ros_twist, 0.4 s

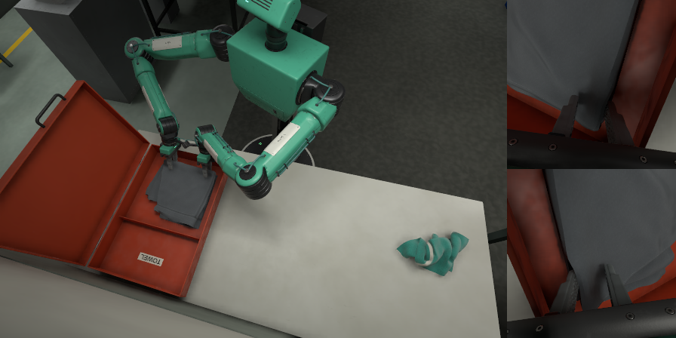R 545 -229 857, 40 18 -90, 82 37 44, 36. L 472 -69 857, 40 17 -90, -82 -37 -43, 36. Base. Camera 720 473 1944, -32 -31 -89, -64 77 -4

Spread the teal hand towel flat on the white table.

right_twist: {linear: {x: -0.021, y: -0.009, z: 0.055}, angular: {x: 0.00, y: 0.02, z: 0.00}}
right_gripper: {position: 0.036}
left_twist: {linear: {x: -0.022, y: -0.010, z: 0.055}, angular: {x: 0.01, y: -0.02, z: 0.02}}
left_gripper: {position: 0.036}
cmd_vel: {linear: {x: 0.000, y: 0.000}, angular: {z: 0.000}}
